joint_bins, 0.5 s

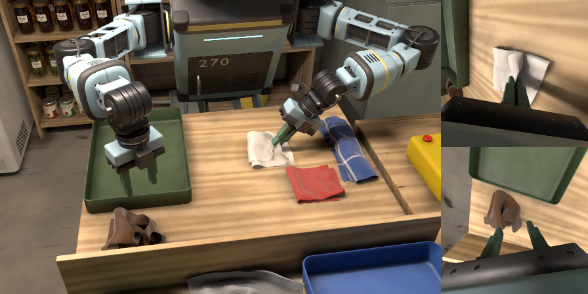R joints 129 33 -90 64 95 -99 1, 636 -279 145, -1 -1 -100, -50 86 0, 50. L joints 115 53 -95 127 95 -49 69, 402 89 37, -1 -60 -80, 0 80 -60, 3. Torso joints 369. Base. Camera 1396 -199 832, -78 10 -62, 14 99 -1

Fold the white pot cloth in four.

128 128 128 128 128 128 128 116 128 128 127 129 126 126 130 0 128 128 128 128
